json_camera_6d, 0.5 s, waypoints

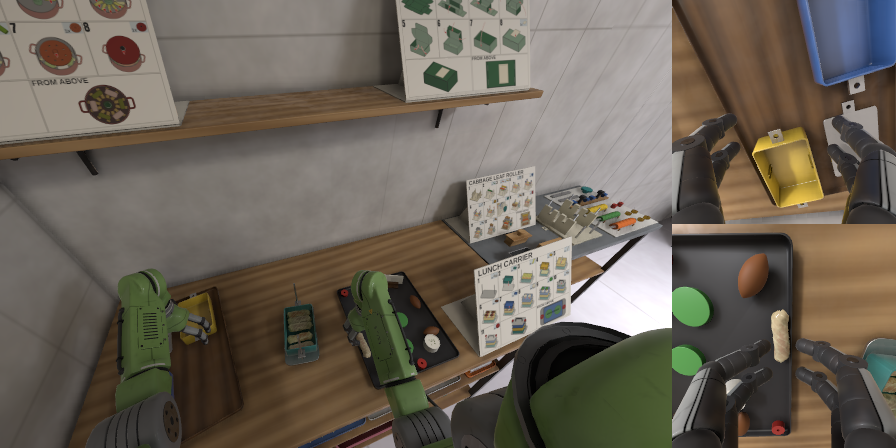R 82 349 790, -1 76 65, -94 21 -26, 27, tips 18 -21 146, 18 21 147, -18 21 146, -18 -22 146. L -452 343 746, 0 76 64, -98 11 -13, 106, tips 18 62 147, 18 -61 147, -18 -61 147, -18 61 147. Base. Camera 1695, 0 -76 -65
{"right": {"position": [0.082, 0.349, 0.790], "rotation": [0.330, 0.614, -0.717, -0.944, 0.207, -0.258], "gripper": 0.027, "thumb": [0.018, -0.021, 0.146], "index": [0.018, 0.021, 0.147], "middle": [-0.018, 0.021, 0.146], "ring": [-0.018, -0.022, 0.146]}, "left": {"position": [-0.452, 0.343, 0.746], "rotation": [0.174, 0.634, -0.753, -0.985, 0.112, -0.133], "gripper": 0.106, "thumb": [0.018, 0.062, 0.147], "index": [0.018, -0.061, 0.147], "middle": [-0.018, -0.061, 0.147], "ring": [-0.018, 0.061, 0.147]}, "base": [0.000, 0.000, 0.000]}

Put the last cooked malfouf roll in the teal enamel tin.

{"right": {"position": [0.085, 0.350, 0.790], "rotation": [0.312, 0.616, -0.723, -0.950, 0.202, -0.238], "gripper": 0.027, "thumb": [0.018, -0.022, 0.146], "index": [0.018, 0.021, 0.147], "middle": [-0.018, 0.021, 0.146], "ring": [-0.018, -0.021, 0.146]}, "left": {"position": [-0.453, 0.343, 0.747], "rotation": [0.174, 0.634, -0.753, -0.985, 0.112, -0.133], "gripper": 0.106, "thumb": [0.018, 0.062, 0.147], "index": [0.018, -0.061, 0.147], "middle": [-0.018, -0.061, 0.147], "ring": [-0.018, 0.061, 0.147]}, "base": [0.000, 0.000, 0.000]}
